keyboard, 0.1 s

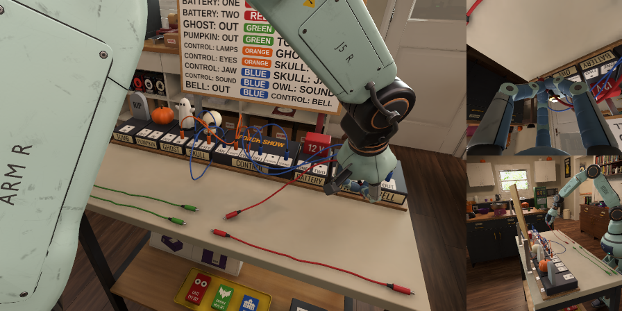R 266 366 421, 31 90 30, -14 -27 95, 1, tips 0 -6 141, 10 2 143, -10 2 143. Base. Camera 491, 0 56 83, 100 0 0

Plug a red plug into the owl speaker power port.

> a4 r1 w11 i4 e3 j2 x1
